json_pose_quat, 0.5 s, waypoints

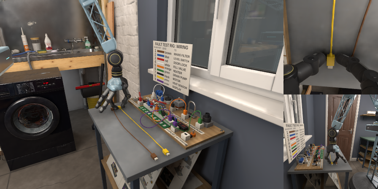R 632 186 23, 0 -1 -100, -100 -9 0, 19, tips 0 -22 175, 30 122 159, 0 20 178, -30 125 157. Base. Camera 354 -707 447, 40 84 -36, 90 -44 -2
{"arm": {"position": [0.632, 0.186, 0.023], "rotation": [0.002, 0.739, -0.673, 0.003], "gripper": 0.019, "thumb": [0.000, -0.022, 0.175], "index": [0.030, 0.122, 0.159], "middle": [0.000, 0.020, 0.178], "ring": [-0.030, 0.125, 0.157]}, "base": [0.000, 0.000, 0.000]}

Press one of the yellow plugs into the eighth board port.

{"arm": {"position": [0.631, 0.186, 0.020], "rotation": [0.004, 0.739, -0.674, 0.002], "gripper": 0.000, "thumb": [0.000, -0.018, 0.175], "index": [0.030, 0.124, 0.158], "middle": [0.000, 0.014, 0.178]}}
